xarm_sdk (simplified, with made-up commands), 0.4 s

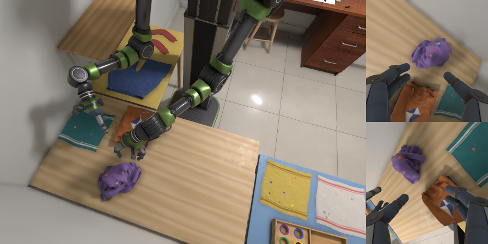R 602 -269 261, 29 24 -93, -53 -77 -36, 73, tips 0 -46 145, 12 45 147, -12 44 147. L 685 -89 237, 39 -15 -91, 41 -86 31, 66, tips 0 42 145, 12 -41 146, -12 -41 147. Base. Camera 785 203 1081, -38 -14 -91, -38 93 1
right.set_servo_cartesian([602.3, -268.7, 260.6, -158.5, -5.8, -36.8])
right.set_gripper_position(494)
right.move_thumb(0.0, -45.8, 145.3)
right.move_index(11.5, 44.6, 146.6)
right.move_middle(-11.5, 44.4, 146.5)
left.set_servo_cartesian([685.4, -88.8, 237.1, 161.0, -16.0, 30.8])
left.set_gripper_position(448)
left.move_thumb(0.0, 42.3, 145.3)
left.move_index(11.5, -41.5, 146.5)
left.move_middle(-11.5, -41.0, 146.7)
base.move(0.0, 0.0, 0.0)

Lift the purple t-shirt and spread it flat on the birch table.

right.set_servo_cartesian([602.3, -268.7, 260.5, -158.5, -5.7, -36.8])
right.set_gripper_position(493)
right.move_thumb(0.0, -46.2, 145.2)
right.move_index(11.5, 44.1, 146.8)
right.move_middle(-11.5, 44.8, 146.3)
left.set_servo_cartesian([683.5, -88.5, 195.9, 163.7, -17.5, 23.3])
left.set_gripper_position(365)
left.move_thumb(0.0, 37.4, 145.3)
left.move_index(11.5, -37.7, 146.5)
left.move_middle(-11.5, -36.3, 146.7)
base.move(0.2, 0.0, 0.0)
